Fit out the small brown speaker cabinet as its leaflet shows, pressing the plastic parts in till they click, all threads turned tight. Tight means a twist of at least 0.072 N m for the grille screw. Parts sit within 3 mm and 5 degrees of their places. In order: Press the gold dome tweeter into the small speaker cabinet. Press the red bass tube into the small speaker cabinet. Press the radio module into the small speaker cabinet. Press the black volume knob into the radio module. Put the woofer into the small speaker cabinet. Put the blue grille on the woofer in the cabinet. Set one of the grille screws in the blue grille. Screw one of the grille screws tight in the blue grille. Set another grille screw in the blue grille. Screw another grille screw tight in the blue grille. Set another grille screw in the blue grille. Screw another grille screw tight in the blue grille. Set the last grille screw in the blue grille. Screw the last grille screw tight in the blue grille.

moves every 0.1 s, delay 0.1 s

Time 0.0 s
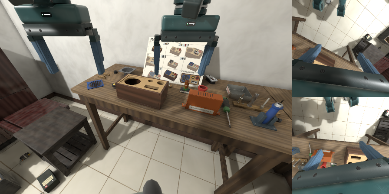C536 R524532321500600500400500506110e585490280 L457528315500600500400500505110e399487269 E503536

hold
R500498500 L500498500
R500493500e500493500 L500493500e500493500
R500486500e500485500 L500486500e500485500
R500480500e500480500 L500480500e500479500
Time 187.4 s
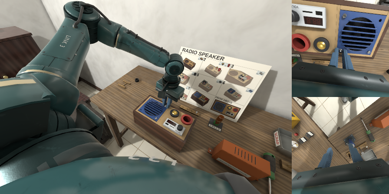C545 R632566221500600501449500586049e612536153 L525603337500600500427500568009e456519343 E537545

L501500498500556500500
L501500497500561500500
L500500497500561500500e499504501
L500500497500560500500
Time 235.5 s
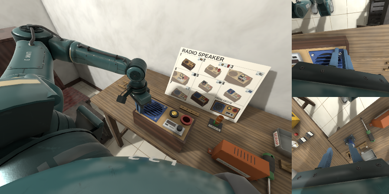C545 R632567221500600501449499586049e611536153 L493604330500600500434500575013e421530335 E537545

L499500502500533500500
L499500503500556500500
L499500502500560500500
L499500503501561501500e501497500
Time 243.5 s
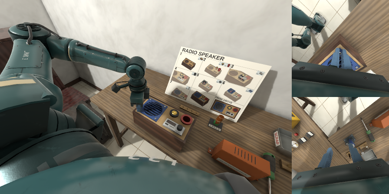C545 R632566221500600501449500586049e612536153 L493603331500600500519500598008e420529335 E537545

L501501502501552500510e503497501
L500501501500511500505
L499500499500467500500
L499500498500443500500
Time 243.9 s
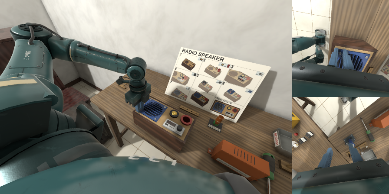C545 R632567221500600501449499586049e611536153 L493604332500600500557500582013e421529335 E537545

L500500497500439500500e501500500
L500500497500439500500
L501499497500440500500
L501500497500440500500e501499501
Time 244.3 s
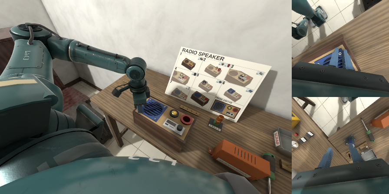C545 R632566221500600501449500586049e611536153 L493603331500600501472499596013e420529335 E537545

L501500498500448499487
L500500500500489499500
L499500502500533500500
L499500503500556501500e500498500
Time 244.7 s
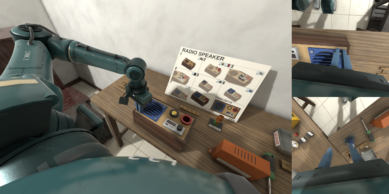C545 R632566221500600501449500586049e612536153 L493603330501600501436500577008e420530335 E537545

L499500503500560501500
L500500503500561500500
L501500503500561500500e499498500
L501500503500561500500
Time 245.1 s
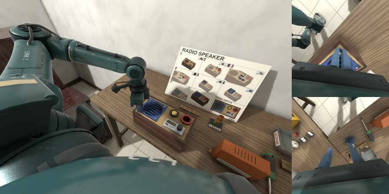C545 R632566221500600501449500586049e612536153 L493603331500600500519500598008e420530335 E537545

L501500502501553500510
L500500500501512500505
L499500498500466500500e501498500
L499500497499443500500
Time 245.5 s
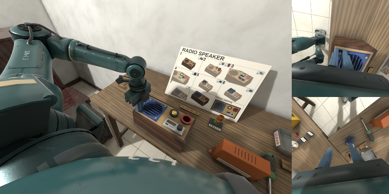C545 R632566221500600501449499586049e612536153 L493603332500600501557499582013e420529335 E537545

L500500497500440500500
L500500497500440500500e499500500
L501500498500439499500
L502500498500439499500
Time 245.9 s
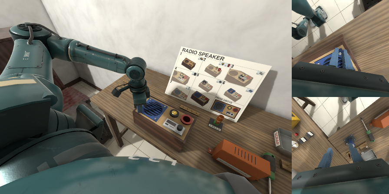C545 R632566221500600501449500586049e612536153 L493603331500600501472500596013e420529335 E537545

L501500498499447500487e502499501
L500500500499489500500
L499500502500534500500
L499500503501556500500
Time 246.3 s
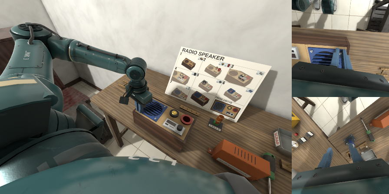C545 R632566221500600501449499586049e612536153 L493603330500600500436500577008e421529335 E537545

L499500503501560500500e499498499
L500500503501561500500
L500500503501561501500
L501500503501561501500e501498501
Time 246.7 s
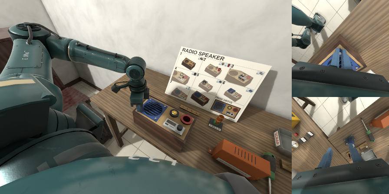C545 R632566221500600501449500586049e612536153 L493603331500600500519500598008e420529335 E537545

L501500502500553500510
L500500500500511500505
L499500498500466500500
L499500498500443500500e500499500
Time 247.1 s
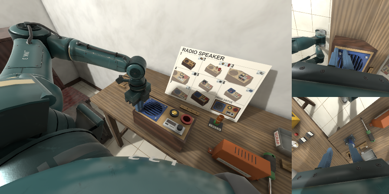C545 R632566221500600501449499586049e612536153 L493603332500600500557500582013e420529335 E537545

L500500498500439500500
L501500497500439500500
L500500497500439500500e500500500
L501500498500439500500
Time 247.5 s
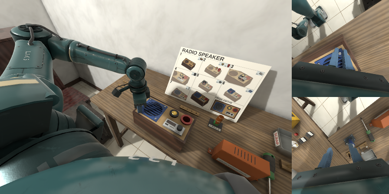C545 R632567221500600501449499586049e612536153 L493603331500600500472500596013e420530335 E537545

L502500498500444499500
L501500498500464499500
L500500499499486500500
hold
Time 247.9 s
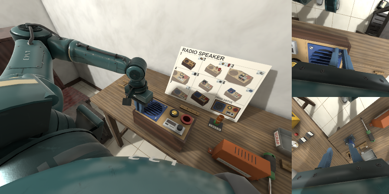C545 R632566221500600501449499586049e612536153 L493603330500600501420500559013e420530335 E537545

L500500501500500500500
hold
L500500500500505500487
L499500501500525500500e501497500
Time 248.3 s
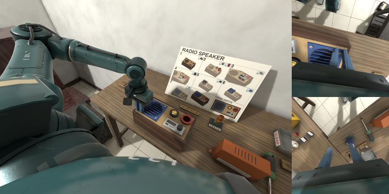C545 R632566221500600501449499586049e612536153 L493603330500600500419500559013e421530335 E537545

L499500502500547500500
L499500503501558500500
L499500503501561500500
L500500503500561500500e499498499
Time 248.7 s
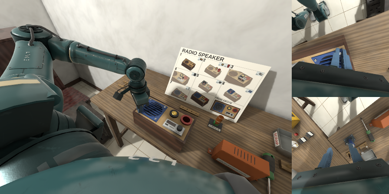C545 R632567221500600501449499586049e612536153 L493604331500600500475500597008e420530335 E537545

L500500503500560501500
L501500503501560501500
L501500503501553500510e503497501
L500500501500512500505
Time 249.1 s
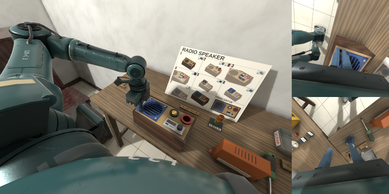C545 R632566221500600501449500586049e612536153 L493603332500600500558500581008e420529335 E537545

L499500499500467500500
L499500497500444500500
L499500496500439500500e499501499
L500500497500439500500e500499500
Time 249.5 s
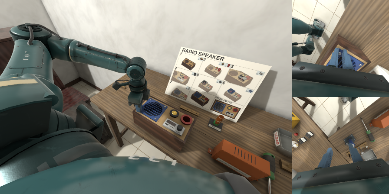C545 R632566221500600501449500586049e612536153 L493603331500600500517500599013e420530335 E537545

L501500497500439499500
L502500498500439499500
L501500498500447500487e502500501
L500500500500489500500
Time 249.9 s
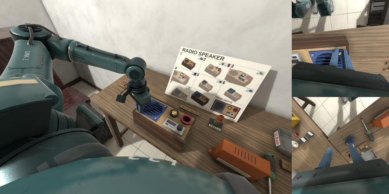C545 R632566221500600501449500586049e612536153 L493603330501600501434500575013e420530335 E537545

L499500501500533500500
L499500503500556500500e498498499
L499500503500561501500
L500500503500561501500
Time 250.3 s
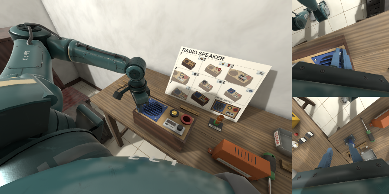C545 R632566221500600501449500586049e612536153 L493603331500600500475500597008e420529335 E537545

L500500503500561500500e501498500
L501500503500561500500
L501500502501552500510
L500500500501511500505
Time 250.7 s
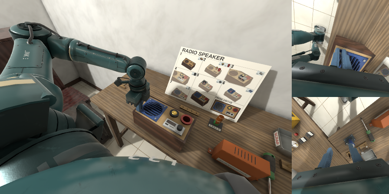C545 R632566221500600501449499586049e612536153 L493603332500600500559500581008e420529335 E537545

L499500498500467500500
L499500498500444500500e500499500
L500500497500439500500
L501500498500439499500
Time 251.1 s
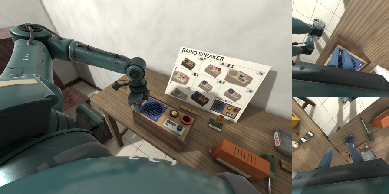C545 R632567221500600501449499586049e612536153 L493604331500600501517500599013e420530335 E537545

L500501497500439499500e499500499
L500500498499439500500
L502499498499447500487
L501500500500488500500
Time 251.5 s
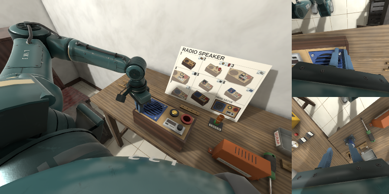C545 R632566221500600501449500586049e612536153 L493602330500600500434500576012e420529335 E537545

L499501501500533500500e499498500
L499501502500557500500
L499501503500561500500
L500501503500560500500e501499500
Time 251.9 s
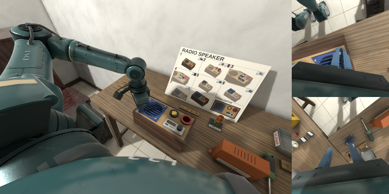C545 R632567221500600501449499586049e612536153 L493603331500600500475500597007e420529335 E537545

L500501503501561500500
L501501503501561500500
L501501502500553500510
L500501500500511500505e501498500
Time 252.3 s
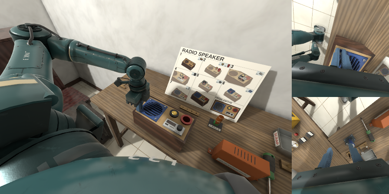C545 R632567221500600501449499586049e612536153 L493603332500600500558500581007e420530335 E537545

L499501498500467500500
L499500498500444500500
L499500498500439500500
L500500497500439500500e501499500
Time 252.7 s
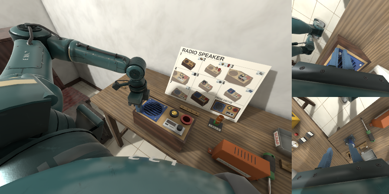C545 R632566221500600501449499586049e612536153 L492603331500600500516500599012e420530335 E537545

L501500497500439500500
L502499498500439500500
L502500498500444500500e502499502
L501500499500464499500
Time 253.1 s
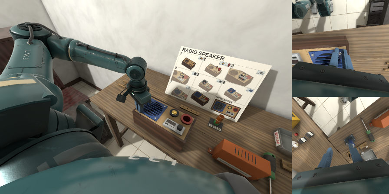C545 R632566221500600501449499586049e612536153 L493603330500600501434499575012e421529335 E537545

L500500499500486499500
L500500500
hold
hold
hold
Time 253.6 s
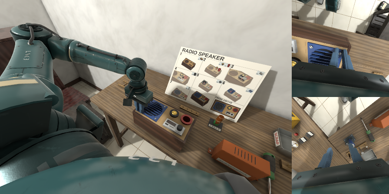C545 R632566221500600501449500586049e612536153 L493603330501600501419500559012e421530335 E537545

L499500501500525501488
L498500502500550501500
L499501503500560500500e499498499
L499501503500561500500
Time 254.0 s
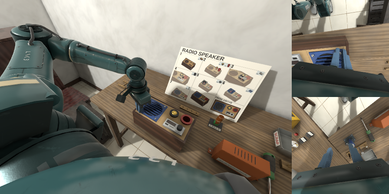C545 R632566221500600501449499586049e612536153 L493603331500600501454500589008e420530335 E537545

L500501503500561500500
L500501503500561500500
L501501503501561500500e503497501
L501501502501552500510
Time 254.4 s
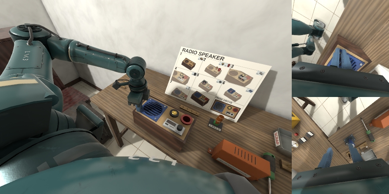C545 R632566221500600501449499586049e612536153 L493603332501600500541500591008e420530335 E537545

L500501501501511500505
L499500498500466500500
L499500498500443500500
L499500497500440500500e501499500
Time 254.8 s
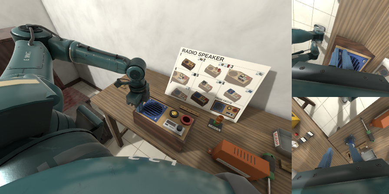C545 R632567221500600501449499586049e611536153 L493604332500600500538500593013e420530335 E537545

L500500497500439500500
L501500497500439500500
L502500498500439500500e500499501
L502500499500447499487
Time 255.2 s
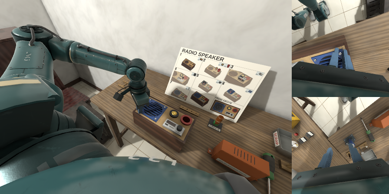C545 R632567221500600501449500586049e611536153 L493604330500600501452499588013e420530335 E537545

L500500500500488500500
L499500501500533500500
L498500502500556500500e500498499
L499500503500561500500
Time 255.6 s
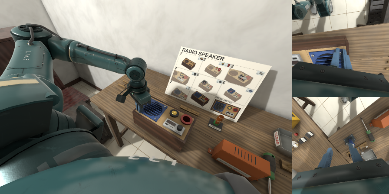C545 R632566221500600501449499586049e612536153 L493603331500600501454500589008e420530335 E537545

L499500503500561501500
L500500503500560501500
L500500503500561501500e503497501
L501500503501553500510
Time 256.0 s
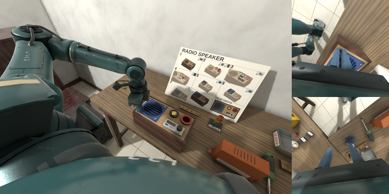C545 R632567221500600501449499586049e611536153 L493604332500600500540500592008e420530335 E537545

L500500501501511500505
L498500498500467500500
L499500497499444500500e498500499
L500500497500439500500
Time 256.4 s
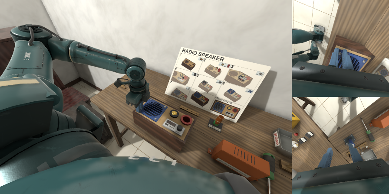C545 R632567221500600501449500586049e611536153 L492604332500600500538500592013e420530335 E537545

L501500497500439500500
L501500497500439500500e500499501
L501500498500440499500
L502500498500448499487
